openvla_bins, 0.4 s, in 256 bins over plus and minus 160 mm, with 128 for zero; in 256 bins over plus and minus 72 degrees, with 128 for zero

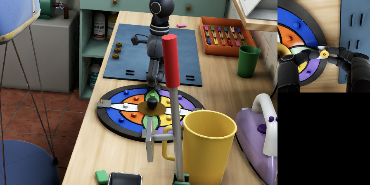R 49 -29 1494, -8 88 46, 20 -44 88, 21, tips 0 -23 159, 15 20 160, -15 21 160. Base. Camera 1522, 7 -89 -46

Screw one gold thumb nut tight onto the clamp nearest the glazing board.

129 128 128 134 63 94 35 128 128 128 128 128 128 128 128 128 128 128 128
